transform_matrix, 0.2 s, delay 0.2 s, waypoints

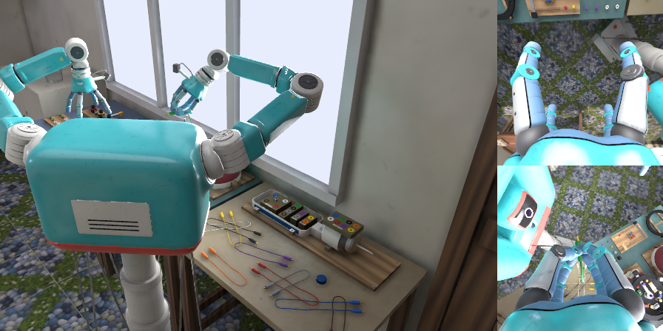R 312 -73 524, -20 68 -71, 82 -27 -50, 2, tips 0 -3 121, 5 0 124, 0 13 121, -13 0 121. L 406 259 469, 1 0 -100, 0 -100 0, 126, tips 0 73 123, 73 0 123, 0 -73 123, -73 0 123. Base. Camera -930 -368 1046, 86 4 -50, 5 -100 2
right matrix: 0.531 0.823 -0.200 0.312 0.681 -0.275 0.679 -0.073 0.504 -0.497 -0.706 0.524; gripper: 0.002; thumb: 0.000 -0.003 0.121; index: 0.005 0.000 0.124; middle: 0.000 0.013 0.121; ring: -0.013 0.000 0.121
left matrix: 1.000 -0.001 0.005 0.406 -0.001 -1.000 0.000 0.259 0.005 0.000 -1.000 0.469; gripper: 0.126; thumb: 0.000 0.073 0.123; index: 0.073 0.000 0.123; middle: 0.000 -0.073 0.123; ring: -0.073 0.000 0.123
base: 0.000 0.000 0.000

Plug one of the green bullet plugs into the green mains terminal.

right matrix: 0.526 0.824 -0.211 0.312 0.689 -0.267 0.674 -0.072 0.499 -0.500 -0.708 0.524; gripper: 0.000; thumb: 0.000 0.017 0.105; index: -0.029 0.000 0.092; middle: 0.000 -0.014 0.100; ring: 0.014 0.000 0.101
left matrix: 1.000 0.000 -0.002 0.407 0.000 -1.000 0.000 0.259 -0.002 0.000 -1.000 0.469
